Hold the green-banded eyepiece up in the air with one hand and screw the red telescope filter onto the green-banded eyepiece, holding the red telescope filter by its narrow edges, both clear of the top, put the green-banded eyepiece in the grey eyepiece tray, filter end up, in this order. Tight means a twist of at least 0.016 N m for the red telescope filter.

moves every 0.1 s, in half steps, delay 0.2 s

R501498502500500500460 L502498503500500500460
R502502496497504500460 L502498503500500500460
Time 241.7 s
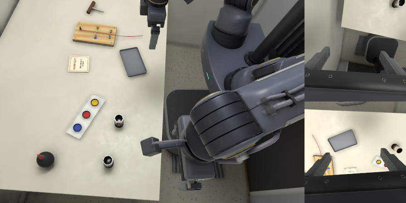C563 R518632378500600500506500400110e573552431 L533620274500600500494500600110e604550305

R500506487492510496460 L501498502500500500460
R499510473485518494460
R496514460479524493473
R494516454477528493500 L502498503500500500460
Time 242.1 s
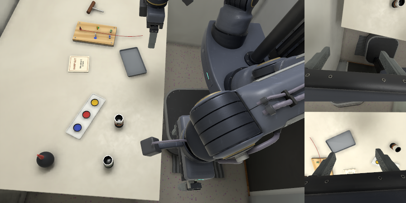C563 R518633376502600496500496400080e572553431 L533620274500600500494500600105e604550305

R494514454475530491500 L502498503500500500460
R493516452475530491500 L502498503500500500473
R493516452475530491500
R492514451475530491500
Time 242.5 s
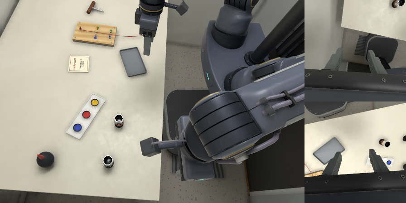C563 R517637366505598479479480404061e568555430 L533620274500600500494500600047e604551305

R493514452477530490500
R493514452475530491500
R493514452475530491500
R491514453475530491500
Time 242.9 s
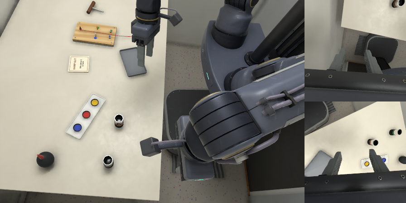C563 R514640355505592461457467416061e565557429 L533620274500600500494500600042e604551305

R490514455475530491500
R491514453475530491500
R491514453475530491500
R491512456477530493500
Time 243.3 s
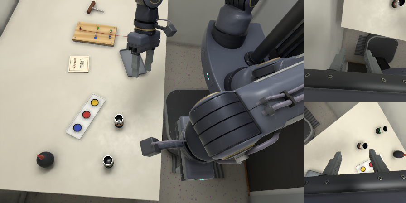C563 R512644344500583445437457435061e561560428 L533620274500600500494500600042e604551305

R491512456477530493500
R491512456475530491500
R490514455475530491500
R488514456475530491500
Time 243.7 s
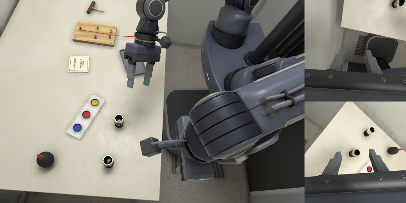C563 R510647334491573432423452458061e558563427 L533620274500600500494500600042e604551305

R488512456475530491500
R488512456475530491500
R488512456475530491500
R489512457477530493500
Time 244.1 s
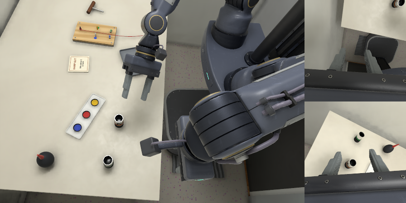C563 R506650324479561424413453486061e551569426 L533620274500600500494500600042e604551305

R489512457475530491500
R488510459475528491500
R486510460475530491500
R488510459477530493500e464590483 L495506509
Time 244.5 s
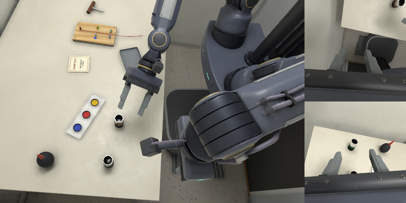C563 R504653314466549420410459513061e541583427 L533620274500600500494500600042e604551305

R489512460477530493500e473586475 L480520520498498501500
R489514460475530491500 L459538535
R486514460475530491500 L442552549500496500500
R486516460475530491500 L432562556500494500500
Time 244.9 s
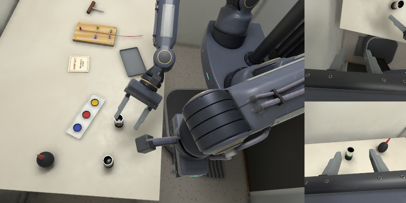C563 R501656305451539422413469539061e532601425 L530623276500600500494500600042e603551305

R488520461475530491500 L432564556500494500500
R492530463477528493500 L432562556
R492544463477528493500 L430564557500496503500
R491548469479526493500 L432562556500494503500
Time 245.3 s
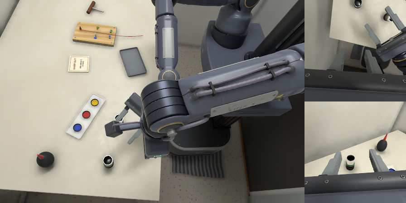C563 R497661296436529429423484562061e531619415 L515637287501600500490500599042e591555304

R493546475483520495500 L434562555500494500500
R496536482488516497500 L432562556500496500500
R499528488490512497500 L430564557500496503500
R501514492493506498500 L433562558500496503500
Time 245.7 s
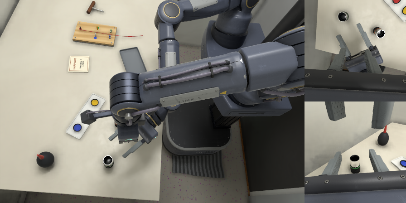C563 R495671290426523437435497576061e536634403 L500651299501600500486500599042e575562305

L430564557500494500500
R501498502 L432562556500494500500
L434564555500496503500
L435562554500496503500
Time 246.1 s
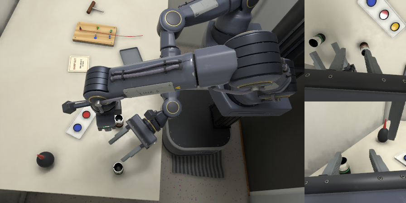C563 R494674288423522439438501579061e538639399 L483667313501600500482500598042e555576312

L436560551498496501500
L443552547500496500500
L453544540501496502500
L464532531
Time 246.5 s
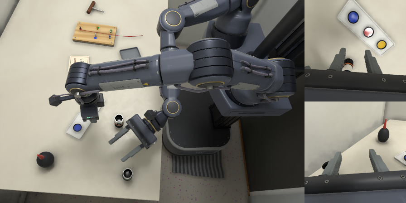C563 R495674288424522439438501578061e538639399 L471678322501600500480500598042e545588319

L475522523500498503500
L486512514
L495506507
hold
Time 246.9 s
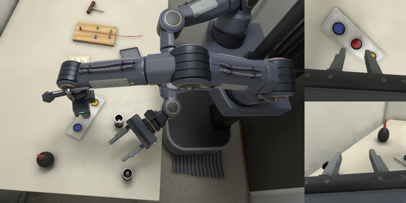C563 R495674288424522439438501578061e538639399 L463685328500600500478500597042e538600324

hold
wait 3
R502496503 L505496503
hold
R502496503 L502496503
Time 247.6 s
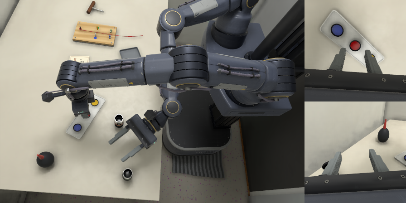C563 R494674288424522439438501578061e538639399 L463686328500600500478500597042e538601325

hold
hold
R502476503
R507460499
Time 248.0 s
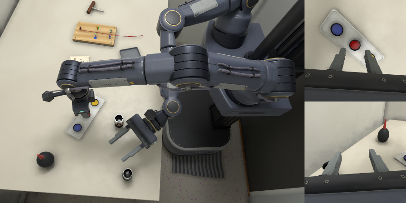C563 R495674288424522439438501578061e538639399 L463686329500600500478500597042e538601325

R533474484500492500500
R559502469500482500500
R564516468501482502500
R557520473501484502500
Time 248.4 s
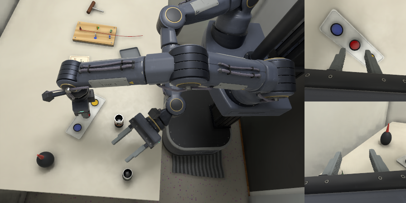C563 R499669286426522436435501576061e538636399 L463686329500600500478500597042e538601325

R544516478500488500500
R530512487500490500500
R516506495
R507500499
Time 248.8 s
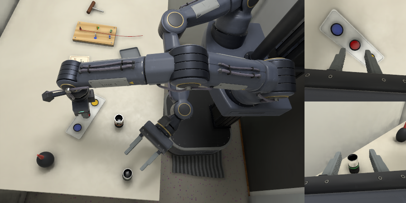C563 R510673280433522429427500569061e540638396 L463686329500600500478500597042e538601325

hold
hold
R496506498e503500495 L501502502
R491516492e509500485 L501510502
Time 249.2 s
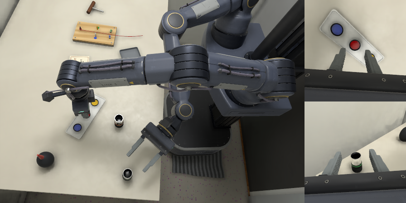C563 R511674279434522428426500567061e540638396 L463686329500600500478500597042e538601325

R488528484e515502480 L503518500
R484534480e522510470 L503524500
R481534479e525508467 L500524500499500498500
R485532481e525508470 L500522500
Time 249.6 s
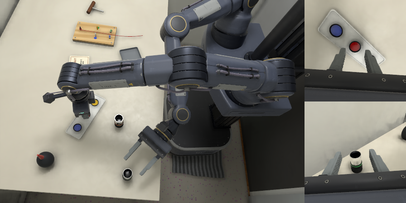C563 R508680276434522428426500567061e543639391 L463689329500600500478500597042e537603325

R488528484e523512474 L501520502
R489522486 L501514502
R493516491 L501510502
R495510494499498498500 L503508500
